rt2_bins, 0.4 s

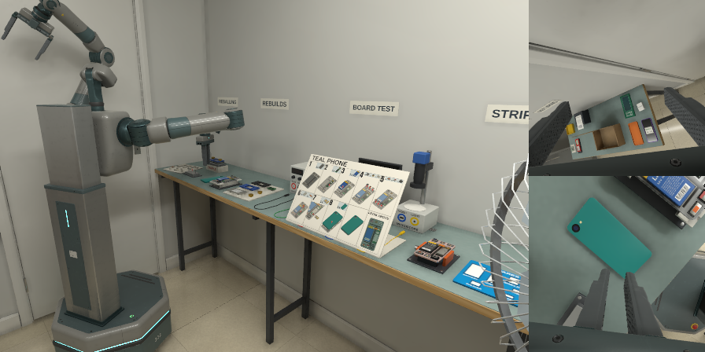R 510 -308 925, 0 -1 -100, -100 0 0, 21. L -22 335 1539, -19 64 -75, 64 -49 -59, 128. Base. Camera -1104 -1292 1345, 90 34 -26, 36 -93 0

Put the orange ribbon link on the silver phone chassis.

0 160 196 129 129 129 170 213 128 128 128 128 128 128 0 128 128 128
